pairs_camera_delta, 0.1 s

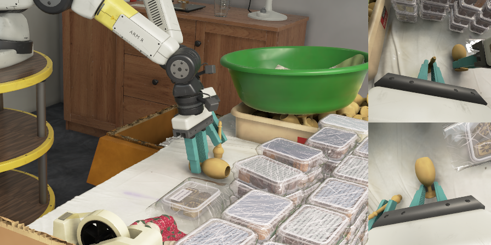R 40 107 1543, 16 93 32, -56 35 -75, 28. L 93 45 1637, 46 86 -21, -69 20 -69, 12. Camera 1352, 5 -94 -33

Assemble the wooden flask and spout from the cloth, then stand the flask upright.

R: position x=+0 y=+0 z=+0 grip=-10 | L: position x=+0 y=+0 z=+0 grip=-2
